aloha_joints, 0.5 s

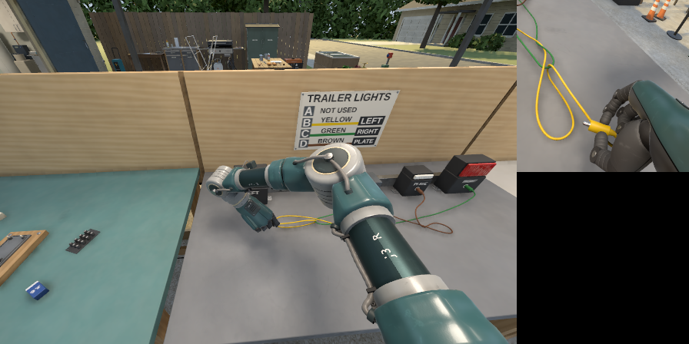R joints 95 4 -121 68 -81 106 25, 553 -73 61, 26 -29 -92, -74 -67 0, 2, tips 18 34 106, 20 57 108, 7 45 63, -11 43 56, -22 42 51. Torso joints 675. Base. Camera 141 -8 590, 79 -6 -60, -8 -100 0
[1.650, 0.074, -2.107, 1.186, -1.408, 1.851, 0.429, 0.02, 0.018, 0.034, 0.106, 0.020, 0.057, 0.108, 0.007, 0.045, 0.063, -0.011, 0.043, 0.056, -0.022, 0.042, 0.051, 0.675, 0.000, 0.000, 0.000]

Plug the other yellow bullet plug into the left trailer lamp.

[1.660, 0.011, -2.156, 1.198, -1.598, 1.731, 0.152, 0.00, 0.020, 0.041, 0.103, 0.020, 0.049, 0.104, 0.007, 0.044, 0.064, -0.011, 0.044, 0.055, -0.022, 0.042, 0.051, 0.675, 0.000, 0.000, 0.001]
